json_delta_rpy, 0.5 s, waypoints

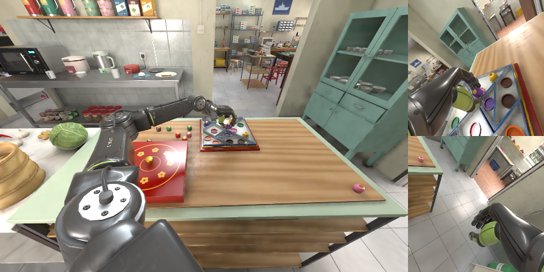R 289 -445 229, 0 0 -100, 97 -25 0, 15, tips 15 32 125, 21 62 125, 4 62 125, -12 62 122, -27 64 109. L 588 400 94, 32 -10 -94, -88 33 -34, 22, tips 15 -29 124, 24 -66 125, 7 -67 125, -10 -42 59, -21 -41 54. Base. Head 46 37. Camera 81 62 478, 56 57 -60, 71 -70 0

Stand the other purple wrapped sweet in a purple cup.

{"right": {"position": {"x": 0.2, "y": 0.0, "z": -0.1}, "grip": 0.15, "index": {"index_x": 0.0, "index_y": 0.7, "index_z": 0.2}, "middle": {"middle_x": 0.0, "middle_y": -0.8, "middle_z": 0.5}, "little": {"little_x": 0.1, "little_y": 0.0, "little_z": 0.0}}, "left": {"position": {"x": -3.7, "y": 2.3, "z": -6.8}, "grip": 0.07, "thumb": {"thumb_x": 0.0, "thumb_y": -4.1, "thumb_z": -0.8}, "index": {"index_x": 0.1, "index_y": 1.9, "index_z": -0.6}, "middle": {"middle_x": -0.5, "middle_y": 3.5, "middle_z": -1.0}, "ring": {"ring_x": 0.0, "ring_y": 0.1, "ring_z": -0.9}, "little": {"little_x": -0.3, "little_y": -0.8, "little_z": -1.5}}, "base": {"forward": 0.1, "left": -0.1, "turn_left": 0.0}}
